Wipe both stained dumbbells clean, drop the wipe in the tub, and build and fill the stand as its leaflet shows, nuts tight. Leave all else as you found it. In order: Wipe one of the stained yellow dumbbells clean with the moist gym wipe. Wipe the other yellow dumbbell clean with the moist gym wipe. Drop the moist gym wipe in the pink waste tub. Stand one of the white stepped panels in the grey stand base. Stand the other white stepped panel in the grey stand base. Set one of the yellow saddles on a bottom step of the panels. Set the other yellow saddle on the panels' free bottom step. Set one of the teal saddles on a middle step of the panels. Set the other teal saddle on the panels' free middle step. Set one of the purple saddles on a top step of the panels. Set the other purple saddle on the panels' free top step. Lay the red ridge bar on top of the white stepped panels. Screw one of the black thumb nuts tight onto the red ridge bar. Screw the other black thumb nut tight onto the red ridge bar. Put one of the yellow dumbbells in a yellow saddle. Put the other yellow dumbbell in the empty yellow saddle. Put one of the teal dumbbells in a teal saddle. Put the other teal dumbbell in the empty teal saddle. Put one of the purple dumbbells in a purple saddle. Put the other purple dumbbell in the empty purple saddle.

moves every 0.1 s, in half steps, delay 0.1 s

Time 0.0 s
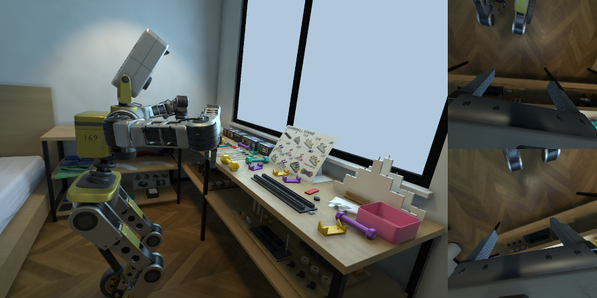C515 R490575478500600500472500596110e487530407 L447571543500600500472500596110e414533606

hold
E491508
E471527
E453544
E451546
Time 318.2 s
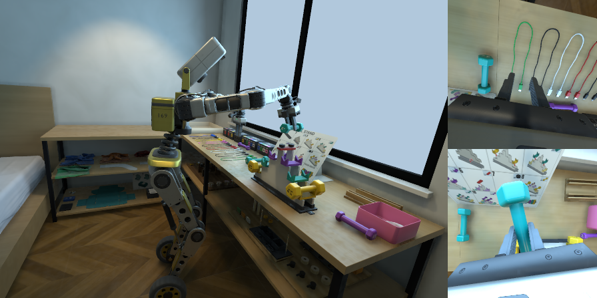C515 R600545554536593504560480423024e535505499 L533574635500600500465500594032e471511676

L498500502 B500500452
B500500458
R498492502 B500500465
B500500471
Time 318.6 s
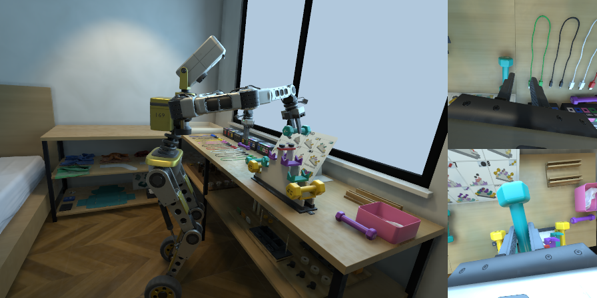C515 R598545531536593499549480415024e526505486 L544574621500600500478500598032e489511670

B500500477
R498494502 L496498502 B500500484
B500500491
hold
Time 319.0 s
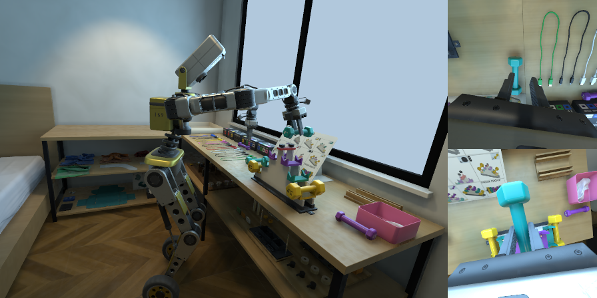C515 R597545521536593496543480412024e521505480 L547574614500600500485500599032e497511666

R498492502
hold
hold
R495494488502500500500
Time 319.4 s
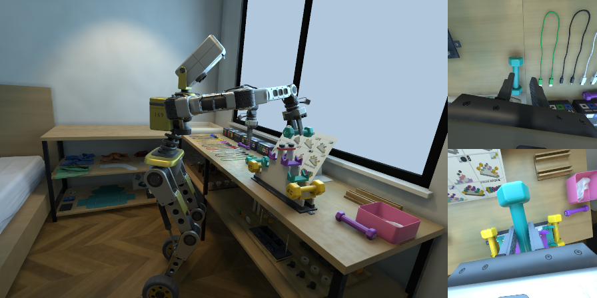C515 R597545521536593496543480412024e520505480 L548574614500600500485500599032e498511666

R493494474506500502500
R490496450510500506500
R487498435514500507500
R484504421518500509500
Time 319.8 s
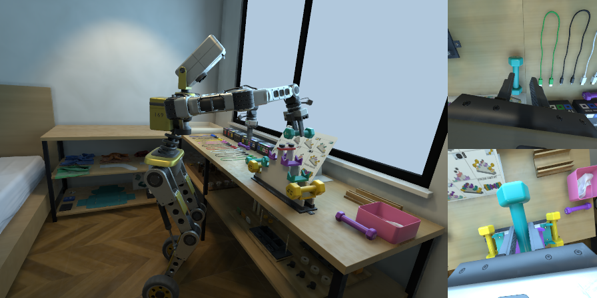C515 R596545513533594501544486411024e519506474 L548574614500600500485500599032e498511666

R482512417518500509500
R484524417518502509500
R486534423516500507500
R487540431514500507500
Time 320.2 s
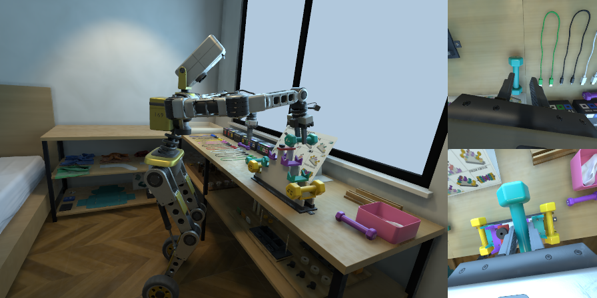C515 R592551495527595515544502410024e514511459 L548574614500600500485500599032e498511666

R487544443512500505500
R490550460508502504500
R495554476506502502500
R496558490
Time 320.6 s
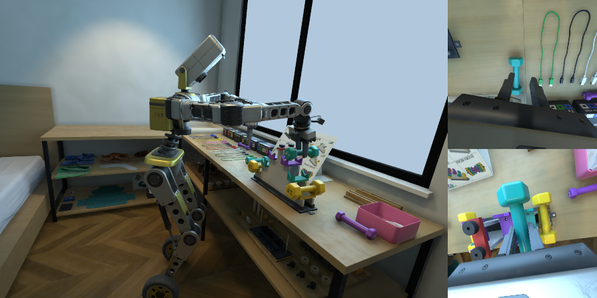C515 R590563484523595523543511411024e509518451 L547574614500600500485500599032e498511666

R498560498500500500500
R498548500
R498530500
R498510500
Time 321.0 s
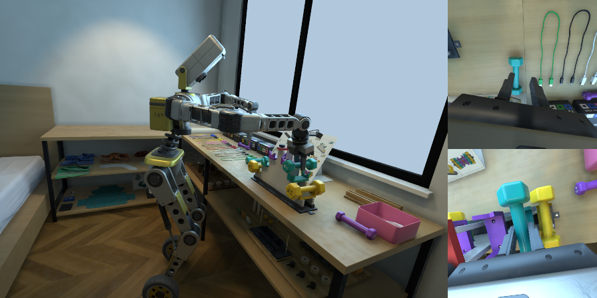C515 R590576483523595523543512411024e508524450 L548574614500600500485500599032e498511666

hold
hold
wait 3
R498490502
hold
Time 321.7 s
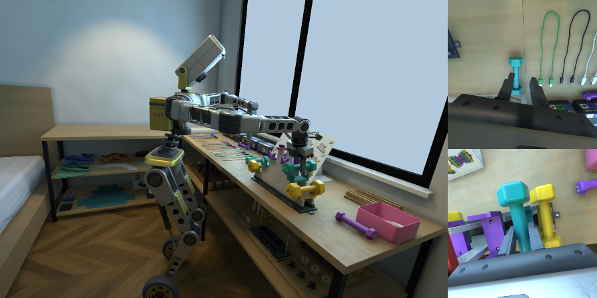C515 R590577483523595523543512411024e508525450 L548574614500600500485500599032e498511666

hold
hold
R500496500504496502500
R500500500508494504500
R500504500506496504500
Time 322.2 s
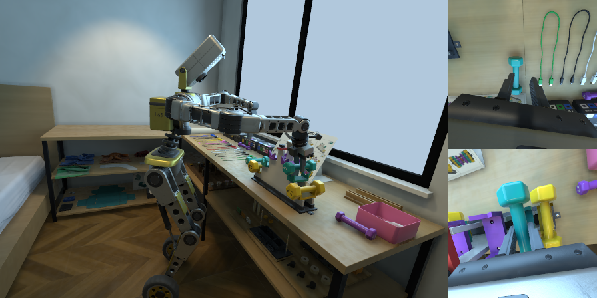C515 R590577483522594525544513411024e509525450 L547574614500600500485500599032e498511666

R500508502504498502500
R498510502
R498512500
R498512498
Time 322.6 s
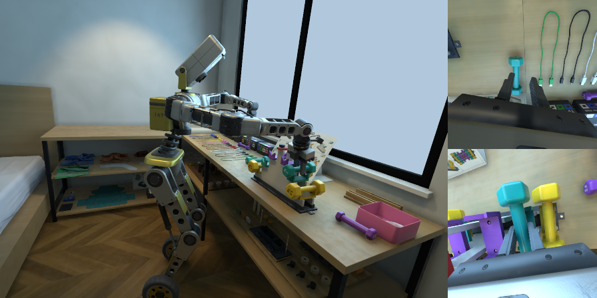C515 R590580484519594529546517413024e509527452 L548574614500600500485500599032e498511666

R498512498
hold
hold
R500494500
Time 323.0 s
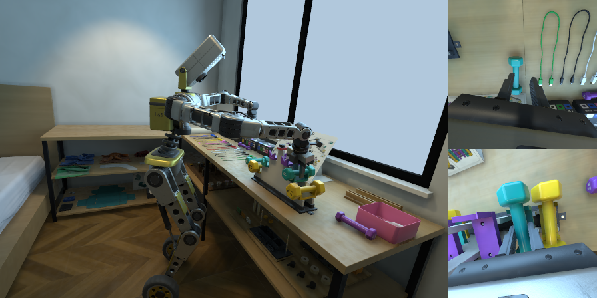C515 R590584484519594528546517413024e509529452 L547574614500600500485500599032e498511666

hold
R500500500500500500510
R500500500500500500508
hold
hold
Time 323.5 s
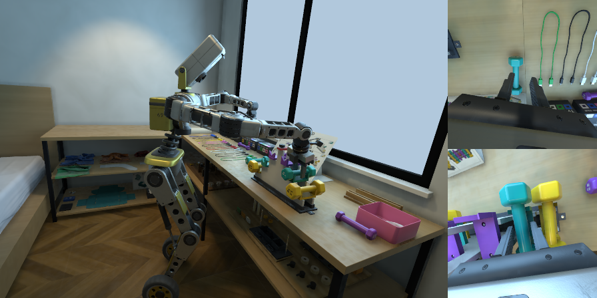C515 R591583484519594528546517413034e510529452 L547574614500600500485500599032e498511666

hold
R498502500
hold
hold
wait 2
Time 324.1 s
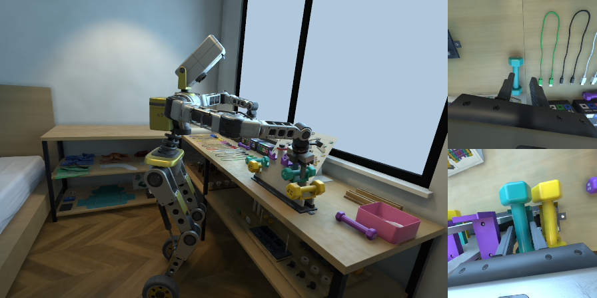C515 R590584484519594528546517413032e510529452 L547574614500600500485500599032e498511666

hold
hold
R500502500
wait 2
R502500500
hold
R500498498 L502502500500500500503
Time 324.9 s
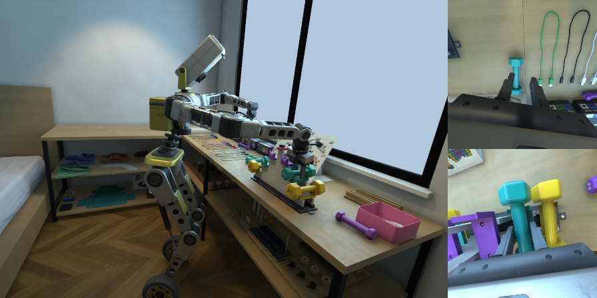C515 R590584483519594528546517413032e510529452 L547574614500600500485500599032e498511666

R496486496 L510514500500496500500
R494472492 L522530501500492500511
R494462490 L538552500500488500500
R496454492 L552568500500484500508
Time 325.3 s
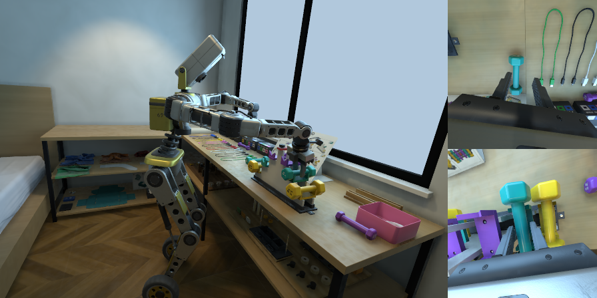C515 R590581483519594528546517413032e509528451 L550577614500600500482500598043e499512665

R498448496 L556574499500482500500
R498446498 L554570500500484498504
R500452500 L544556500500486498500
R500464500 L530538501500490500500
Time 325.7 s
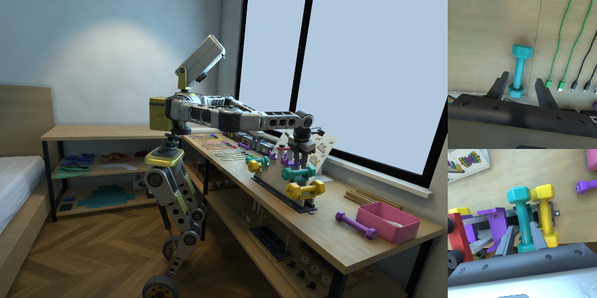C515 R589570481519594528546517413032e508523449 L561593614500600500470500595055e508518658

R500480500 L516520501
hold
L500498500500500498500
hold
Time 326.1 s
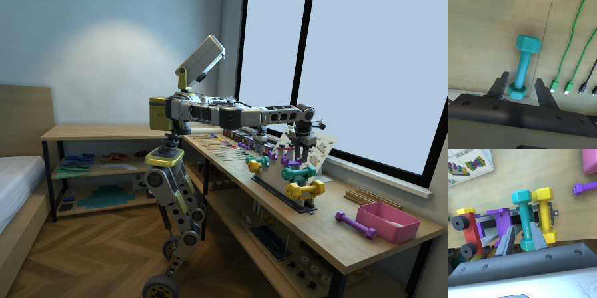C515 R589565481519594528546517413032e509521450 L566598614499600500466500594055e511521655

hold
L500518500
L500536498
L500552498
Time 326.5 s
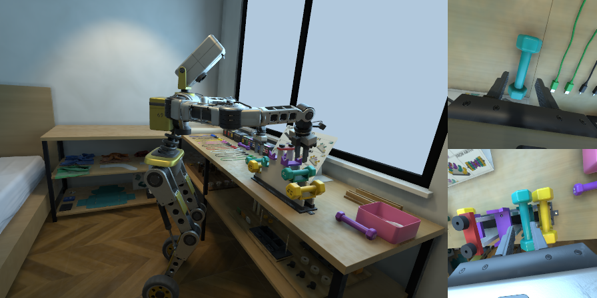C515 R589565481519594528546517413032e509521450 L566599614500600500465500594055e511521655

L500560500e511520485
L500554502
L502538500
L500520500
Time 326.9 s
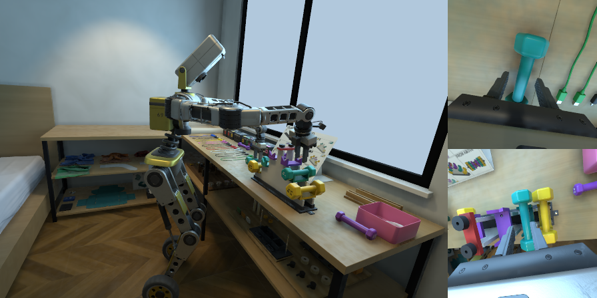C515 R589565481519594528546517413032e509521450 L566611614500600500465500594055e513526652

hold
hold
L500498500500500500460
L500500500500500500460
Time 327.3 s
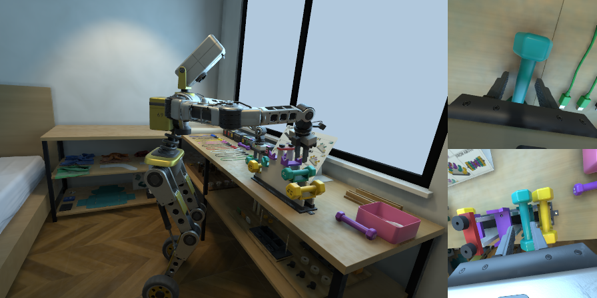C515 R589565481519594528546517413032e509521450 L566614614500600500466500594055e513527652

L500500500500500500462
hold
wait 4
L500482500
L500462500
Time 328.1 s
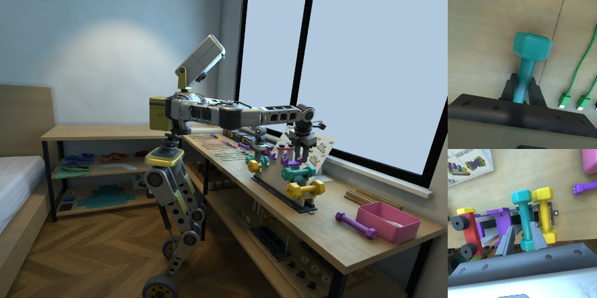C515 R589565481519594528546517413032e509521450 L566614614500600500466500594024e513527652

L504432498
L502408494
L501412484
L503430472498498500500
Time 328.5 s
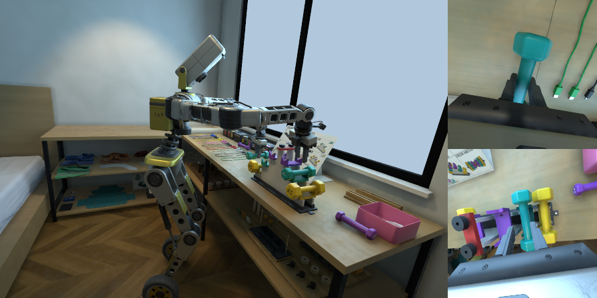C515 R589565481519594528546517413032e509521450 L566602614500600500466500594024e511522654

L502446450
L503454430498498498500
L502456414496498498500
L504456408496498498500e532478451
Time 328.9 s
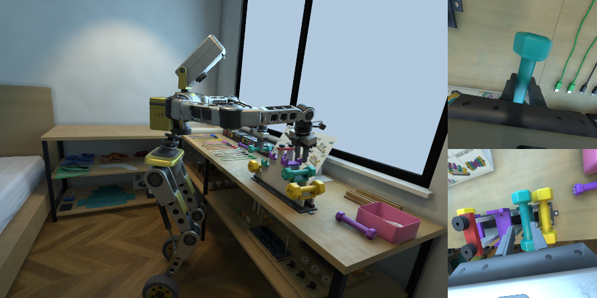C515 R589565482519594528546517413032e509521450 L566590603500600499464501593024e514518651

L504456404496498498500e532480447
L502458404496498498500e528482447
L502456404496498496500e527480441
L504456404496498496500e525482437
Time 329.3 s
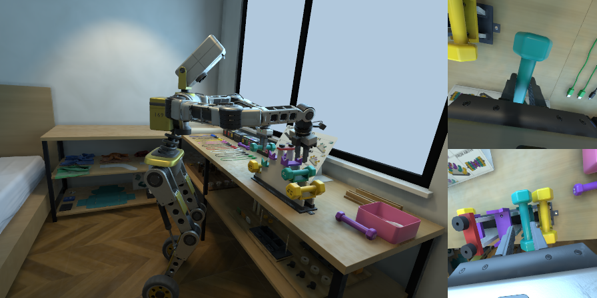C515 R589565481519594528546517413032e509521450 L567582582501600496463504593024e521514639

L502456404496498498500e523484433
L502456406496498498500e521486429
L504456406496498498500e515486429
L502456406496498498500e512482421
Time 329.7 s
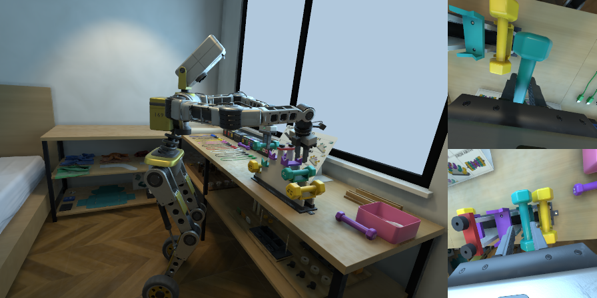C515 R589565481519594528546517413032e509521450 L567573561503600493461507592024e526511624

L502456406496498498500e506482422
L502458408496498496500e502486422
L502466420496498496500e499488428
L501476434498498498500
